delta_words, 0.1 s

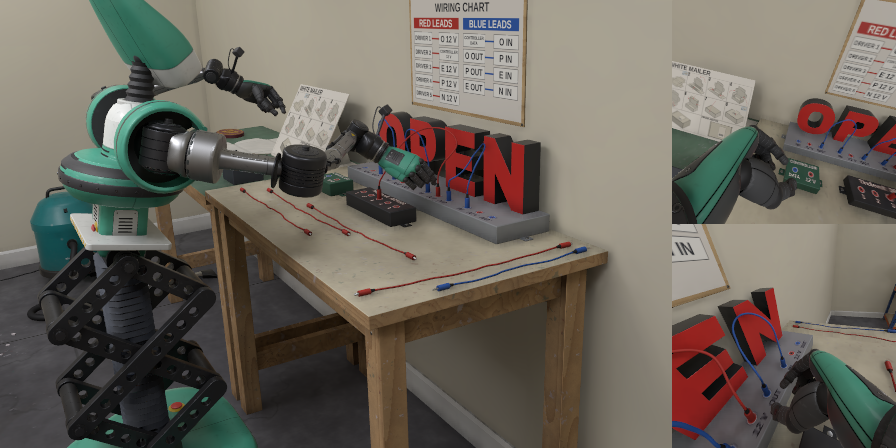R 207 472 1763, 58 71 40, 58 -1 -81, 12, tips 15 28 124, 15 66 125, 7 43 75, -10 40 66, -22 39 59. L -192 325 2111, 58 71 -40, -57 -1 -82, 11, tips 15 -29 124, 15 -65 125, 6 -43 74, -10 -40 66, -21 -39 60. Base. Camera 578, -2 31 95, 100 6 0

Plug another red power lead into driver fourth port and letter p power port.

R up 2 near 4 tipaway 0t500499500i500500500m500500500r500500500l500500500 L down 1 open 1t500500500i500500500m500500500r500499500l500500500 B500500500
